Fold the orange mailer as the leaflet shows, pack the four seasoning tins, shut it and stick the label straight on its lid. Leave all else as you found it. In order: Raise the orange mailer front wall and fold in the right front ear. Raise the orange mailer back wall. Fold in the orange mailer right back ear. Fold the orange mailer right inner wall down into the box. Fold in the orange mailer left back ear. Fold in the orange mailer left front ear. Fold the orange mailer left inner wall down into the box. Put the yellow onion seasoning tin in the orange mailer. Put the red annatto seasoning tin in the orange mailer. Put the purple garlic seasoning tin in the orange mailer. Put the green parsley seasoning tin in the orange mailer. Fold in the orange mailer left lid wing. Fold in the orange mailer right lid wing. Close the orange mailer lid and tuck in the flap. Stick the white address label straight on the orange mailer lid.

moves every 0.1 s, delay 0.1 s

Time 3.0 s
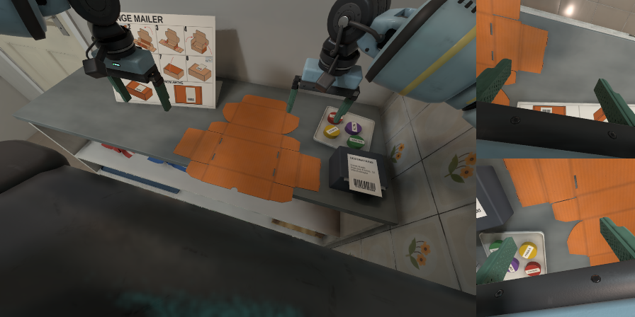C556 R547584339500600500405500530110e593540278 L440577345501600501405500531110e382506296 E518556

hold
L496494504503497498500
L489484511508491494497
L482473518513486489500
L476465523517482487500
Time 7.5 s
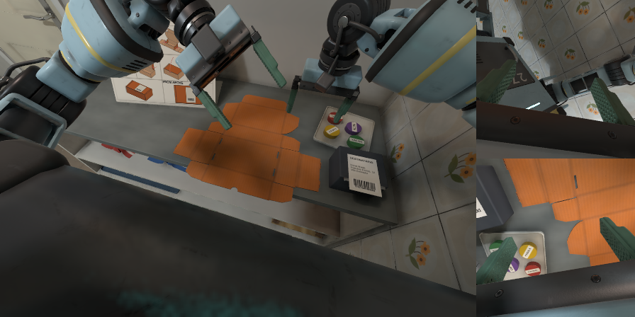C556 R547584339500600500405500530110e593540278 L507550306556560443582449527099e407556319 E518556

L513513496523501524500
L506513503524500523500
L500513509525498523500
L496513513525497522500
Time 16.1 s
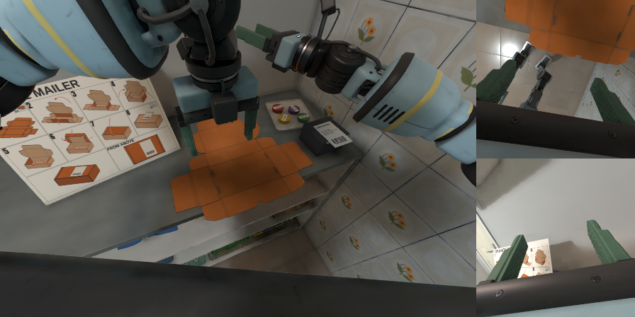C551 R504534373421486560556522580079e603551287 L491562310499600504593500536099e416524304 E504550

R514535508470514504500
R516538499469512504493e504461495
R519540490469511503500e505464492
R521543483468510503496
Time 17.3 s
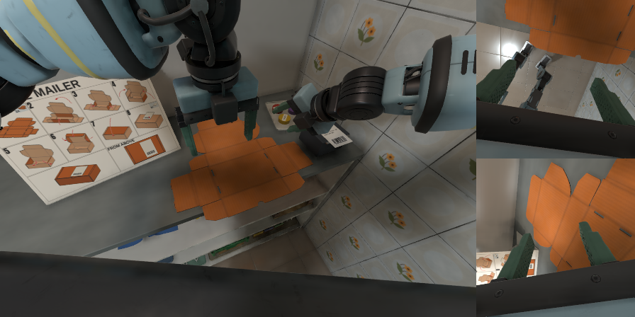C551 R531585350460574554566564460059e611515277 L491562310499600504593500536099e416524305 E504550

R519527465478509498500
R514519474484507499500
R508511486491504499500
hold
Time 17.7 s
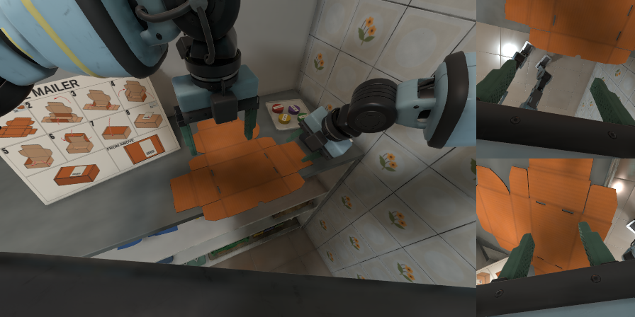C551 R540596334469590532559544432059e616518274 L491562310499600504593499536099e416524304 E504550

hold
hold
hold
L502503503
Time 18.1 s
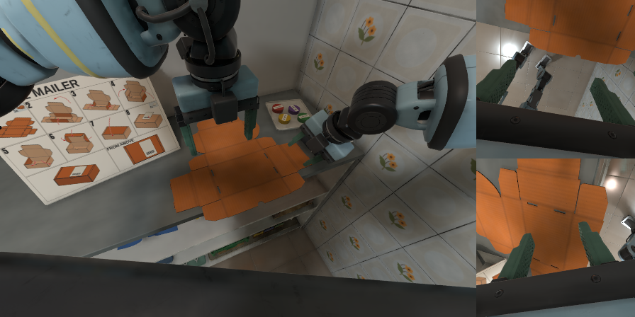C551 R541597333470591530558542430059e616518274 L491562310499600504593500536099e416524304 E504550

L505511511498500499500
L508521521497500499500e506508503
L510531531497500499500e510510504
L509539538498499499500e512514505
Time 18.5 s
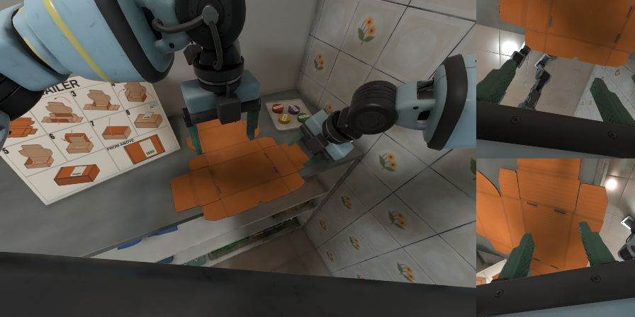C551 R541597333470591530558542431059e615518274 L493567315500600501593500536099e417526305 E504550

L505545541e511518505
L501546540500500500500e510517504
L497542535501501501500e509515503
L495533527e508512503
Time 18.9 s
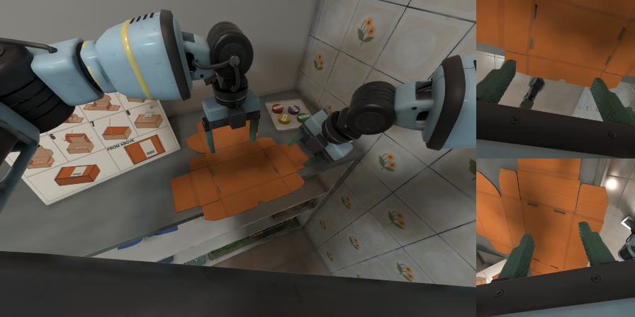C551 R541598333470591530558542431059e615518274 L495585332500600498593501536099e422533307 E504550

L496519516502500501500
L498508507
hold
hold
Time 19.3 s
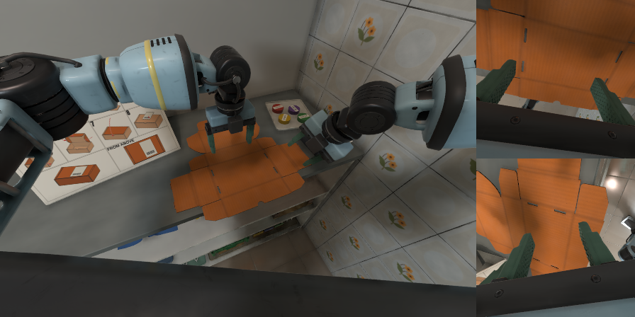C551 R541597333470591530558542431059e615518274 L494595340499600500593501536099e425537308 E504550

hold
R501507492504497505491e515513492 L500513500
R502514484509493510478e529529481 L501527501e500508500
R503519478512491513500 L502538501e504519501
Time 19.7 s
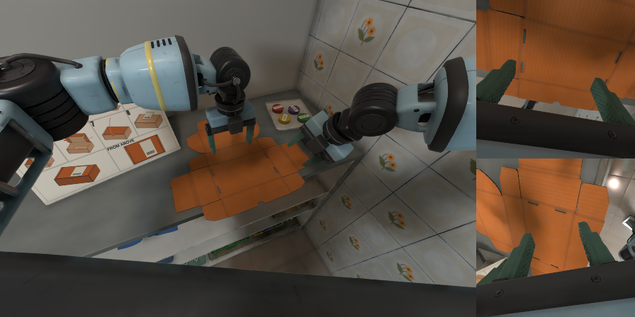C551 R541599330465588532559548434045e622524270 L494599340499600500593501536099e425539308 E504550

R503519475515490515485 L503540502500500500500e505524500
R502523471515490516500 L501545501e505525500
R502520472515490516486 L500535502500499500500
R502524473515489516500 L500526501
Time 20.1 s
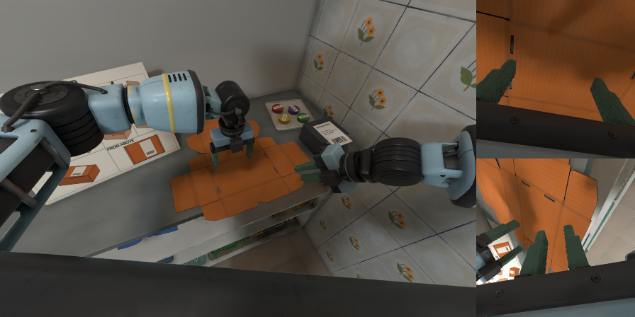C551 R542607321444572542554570453023e632536259 L495615341499600499593501536099e427547308 E504550

R500527476514490516497 L501518500
R498528487510494512500 L500512500
R495528496505498508500 L499509500
R494528501503500506500 L499508501
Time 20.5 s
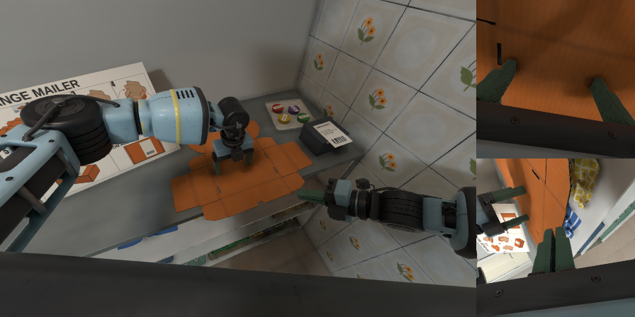C551 R542618311425548545542588475003e637553247 L495624341499600499593502537099e428552308 E504550

R493528504503500505495 L499509500
R490527506503500505500
R487521507503500504500
R485510507
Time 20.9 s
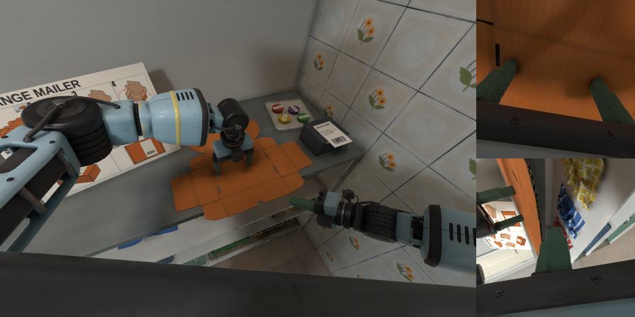C550 R538630313421539546534592480000e634568247 L495624341500600500593500536098e428552309 E504550

R484502508
R483500508 L499509500
R487500506
hold
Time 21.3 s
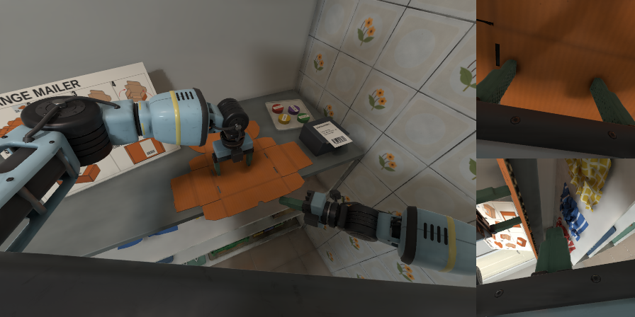C550 R530633316420537547532593481000e629577250 L495624341500600500593500536098e428552309 E504550

hold
hold
hold
R500500502
R500500503
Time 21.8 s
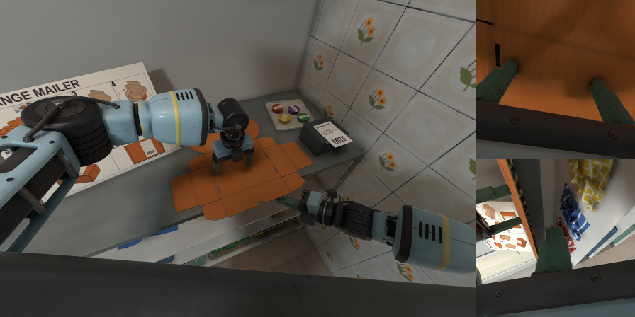C550 R529633316420537547532593481000e629577250 L495624341500600500593500537098e428552309 E504550

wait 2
R501501501
hold
R500499501499501500500
R499490502498504500500 L499512500
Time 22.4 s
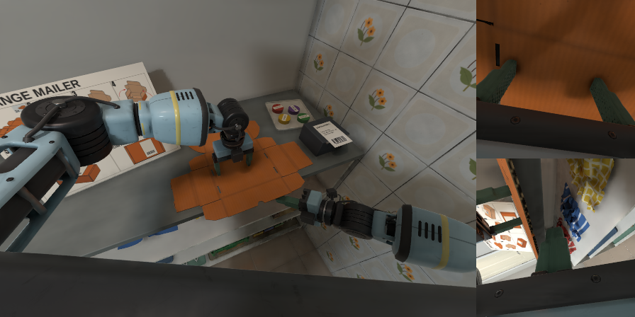C550 R530633316420537547532593481000e629577250 L495624341500600500593500536098e428552309 E504550

R499482503496508500500 L499514500
R500483503495509499500e498520478
R500486504494509498500e496518484
R499488505494508497500e495513493
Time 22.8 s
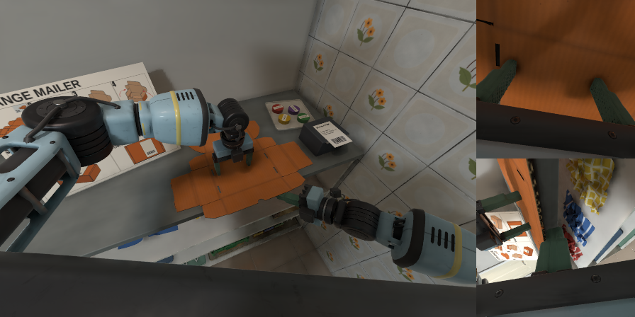C550 R529626317428543554531590469000e629584242 L495624342500600500593500537098e428552309 E504550

R498488506494508497500e495509499
R497487508493508498500e493508504
R496487509492508498500
R496488510492509498500
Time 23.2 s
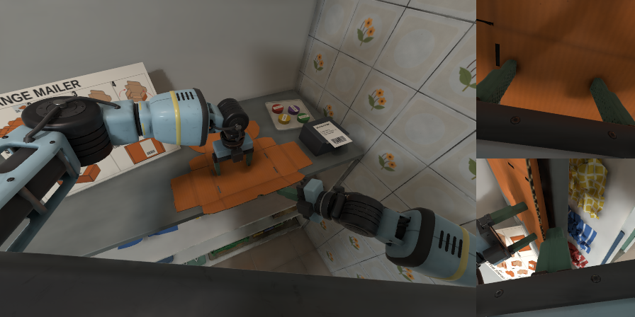C550 R529622319436551557530585457000e627587242 L495624342500600500593500537098e428552309 E504550

R496488512492509498500
R495489514493509497500
R494490516493510496500
R494492517493510495500
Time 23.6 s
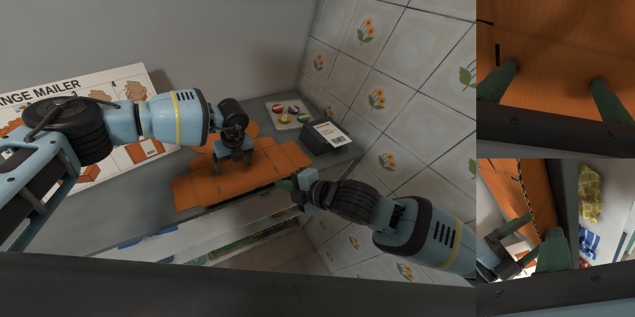C550 R528618323447562558527577443000e622590248 L495624342500600500593500537098e428552309 E504550

R495493517493510495500
R496495516494509496500
R496497516495507497500
R497499517495507497500
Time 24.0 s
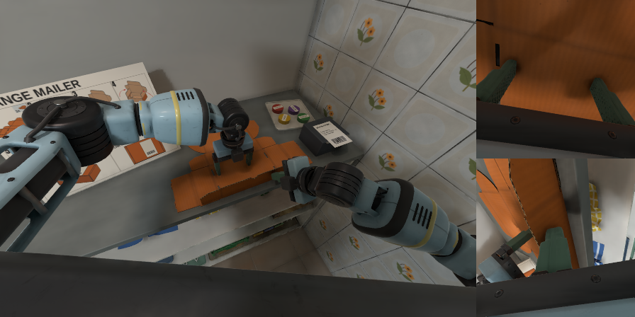C550 R526616328461572557523568431000e614592258 L495624342500600500593500538098e428552309 E504550

R497501518494506497500
R499505520492503496500
R501509523490500496500
R502512522490499496500
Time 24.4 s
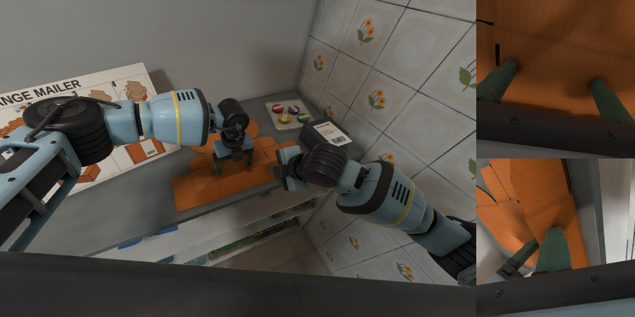C550 R525617334468580550522558422000e607592266 L495624342500600500593500538098e428552309 E504550

R503515518490499496500 L498514499
R505516516492500496500
R507519515494500496500
R507519514496501497500
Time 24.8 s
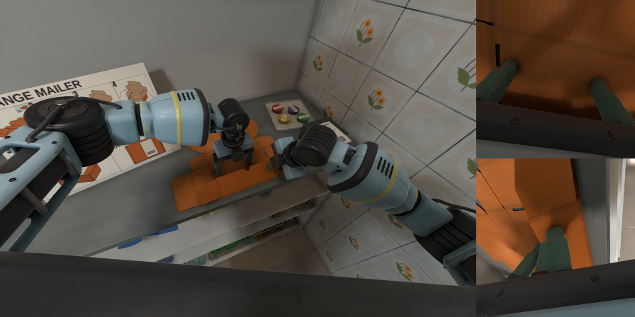C550 R524620339470587538527546415000e602589274 L495624343499600501593500538098e429553310 E504550

R508516512498502497500
R509507505497501496500
R511498496494501495500
R511495485491500495500
